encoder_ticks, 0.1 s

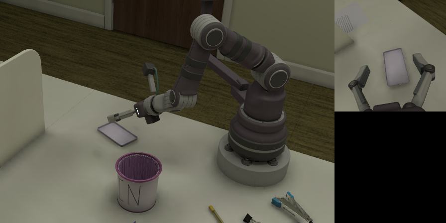R joints 1 50 2 123 52 -16 -110, 268 -175 80, 34 -74 -57, -91 -41 0, 77. Camera 597 838 757, -34 -78 -53, -93 35 8
2064,2620,2076,3444,2645,1871,793,77

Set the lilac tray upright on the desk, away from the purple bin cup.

2041,2552,2089,3488,2660,1912,795,77
